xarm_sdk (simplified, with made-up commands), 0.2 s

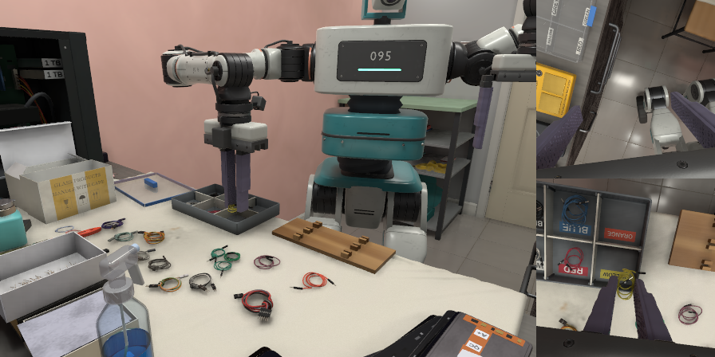R 458 -269 60, 1 0 -100, 44 90 0, 24. L 315 265 182, 0 0 -100, 0 -100 0, 128. Camera 1098 -43 331, -92 -23 -31, -24 97 0
right.set_servo_cartesian([457.7, -268.7, 60.3, 179.8, 0.5, 154.0])
right.set_gripper_position(158)
left.set_servo_cartesian([314.6, 265.2, 181.9, 180.0, 0.0, 0.1])
left.set_gripper_position(850)

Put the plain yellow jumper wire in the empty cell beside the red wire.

right.set_servo_cartesian([437.7, -279.0, 49.3, 179.8, -0.2, 149.5])
right.set_gripper_position(155)
left.set_servo_cartesian([314.6, 265.3, 181.9, 180.0, 0.0, 0.1])
